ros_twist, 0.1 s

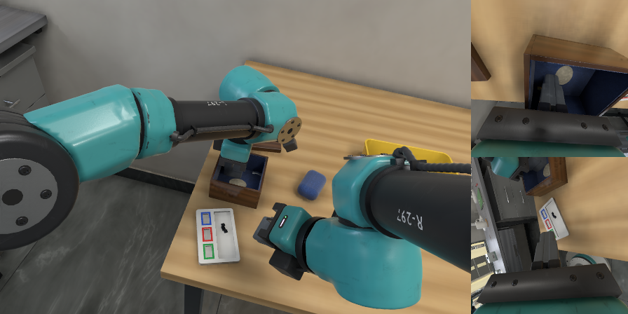R 663 -150 107, 29 67 -69, 22 -74 -63, 0. L 817 -18 20, -5 0 -100, -96 -27 5, 0. Camera 378 -193 538, 65 26 -71, 48 -87 12

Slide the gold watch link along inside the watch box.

right_twist: {linear: {x: 0.000, y: 0.001, z: 0.000}, angular: {x: 0.00, y: 0.00, z: 0.00}}
right_gripper: {position: 0.000}
left_twist: {linear: {x: 0.000, y: 0.001, z: 0.000}, angular: {x: 0.00, y: 0.00, z: 0.00}}
left_gripper: {position: 0.000}
